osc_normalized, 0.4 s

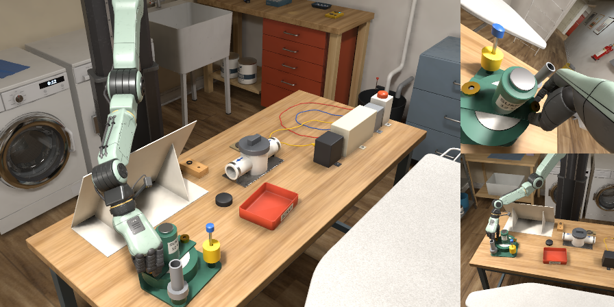R 725 -265 924, -4 -1 -100, 99 13 -4, 15, tips 19 32 148, 22 80 150, 9 53 84, -14 50 76. Base. Camera 1600 -531 1819, -73 43 -53, 51 86 -1

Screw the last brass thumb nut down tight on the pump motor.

[0.000, 0.000, -0.002, 0.000, 0.000, 0.000, 0.98, -0.082, 0.069, -0.002, 0.087, -0.069, -0.008, 0.000, 0.000, 0.000, 0.000, 0.000, 0.000, 0.000, 0.000, 0.000]
